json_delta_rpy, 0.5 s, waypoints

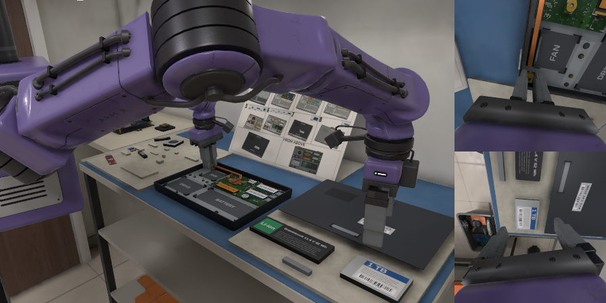R 554 -408 116, 0 0 -100, 87 50 0, 94. L 529 198 26, 7 2 -100, -96 -26 -8, 16. Base. Camera 94 -742 445, 44 83 -35, 87 -48 -4

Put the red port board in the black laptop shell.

{"right": {"position": {"x": 0.6, "y": 0.3, "z": -0.1}}, "left": {"position": {"x": -10.1, "y": 7.0, "z": 34.3}, "rotation": {"roll": -0.1, "pitch": 0.1, "yaw": 3.5}}}
